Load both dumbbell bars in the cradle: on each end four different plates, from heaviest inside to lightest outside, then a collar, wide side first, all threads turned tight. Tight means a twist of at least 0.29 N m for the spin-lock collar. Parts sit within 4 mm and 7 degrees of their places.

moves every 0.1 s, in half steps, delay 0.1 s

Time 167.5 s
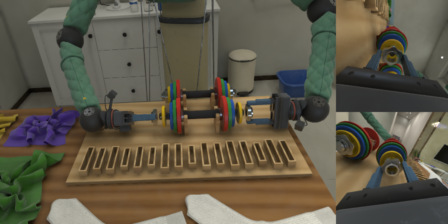C533 R481635455600500498499444417055e383599571 L557635454400500502500401514055e654582561

L500496504500500500500
hold
L499496503
L496496502
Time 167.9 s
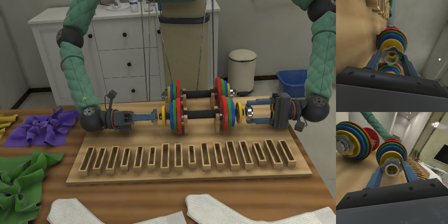C533 R481635455600500498499444417055e383599571 L557635454400500502500401514055e654582561

R504494503 L492496502
R509494504 L488496502
R513494504 L486494503
R513496504 L486494503
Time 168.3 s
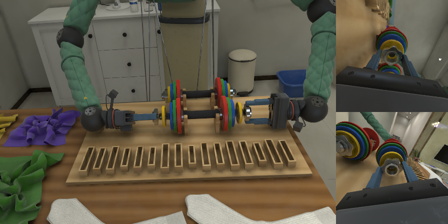C533 R483635456600500498499444417055e384599570 L555635454400500502500401514055e654583561

R513496503 L486496503
R513496503 L488496502
R510496502 L490494503
R508496503 L492494502
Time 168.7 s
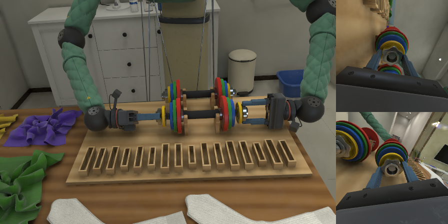C533 R486635456600500498499444417055e385600570 L553635454400500502500401514055e653584561

hold
hold
R505496502
R507496501506500499500 L495494503493500499500
R507496501535500498500e504488478 L495494503455500501500e466542513
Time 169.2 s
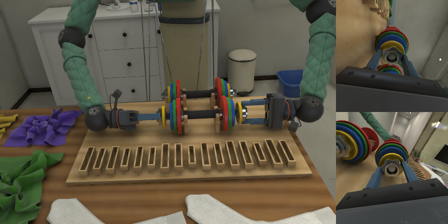C533 R486635456600500498499444417055e385600570 L553635454400500502500401514055e653584561

R507496501569500498500 L495494503415500501500
R507496501587500498500 L495494503393500501500
R507496501591500498500 L494494501386500502500
R507496501596500498500 L494494501382500502500
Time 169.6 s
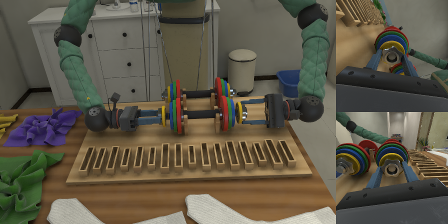C533 R486635455600500499499498400055e381595566 L553635454400501502501434575055e645594568

R508496503594500499500 L494494501385500503500
R508496503594500499500e494470467 L494494501386500505500
R508496503594500499500 L494494501385500503500
R508496503592500500500 L495494503383500504500
